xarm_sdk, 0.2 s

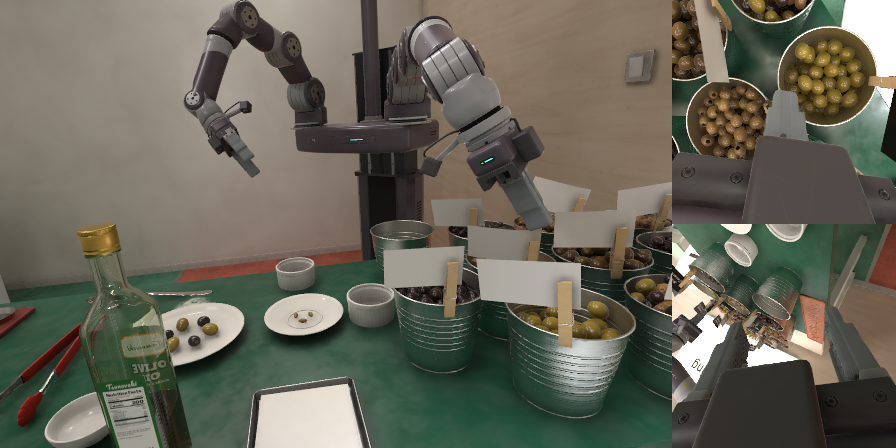R 456 -45 270, -3 73 -68, -61 -55 -57, 72. L 520 609 222, -16 48 -86, 99 3 -17, 0. Camera 1052 690 376, -75 -60 -29, -61 79 -7
right.set_servo_cartesian([456.2, -45.2, 269.9, -140.1, 27.3, -26.8])
right.set_gripper_position(656)
left.set_servo_cartesian([519.6, 609.1, 222.3, -169.1, -28.3, 86.7])
left.set_gripper_position(0)

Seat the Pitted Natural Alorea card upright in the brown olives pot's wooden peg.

right.set_servo_cartesian([456.3, -45.1, 269.9, -140.1, 27.3, -26.8])
left.set_servo_cartesian([518.8, 608.8, 221.7, -169.2, -28.4, 86.7])
